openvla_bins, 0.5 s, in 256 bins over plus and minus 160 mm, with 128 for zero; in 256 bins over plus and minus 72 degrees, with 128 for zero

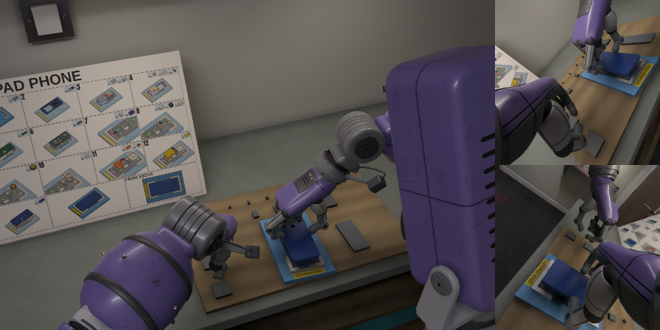R 91 131 982, 0 78 63, -96 17 -21, 28, tips 17 18 107, 16 78 108, 7 45 63, -10 43 56. L -41 173 924, 0 78 63, -16 62 -77, 6, tips 17 -32 107, 18 -62 108, 6 -44 74, -10 -40 66. Base. Camera 761, 0 -78 -63

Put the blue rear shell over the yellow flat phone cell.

128 130 130 125 129 127 34 128 128 128 128 128 128 128 128 128 128 128 128 128 128 128 128 128 128 16 128 128 128 128 128 128 128 128 128 128 128 128 128 128 128
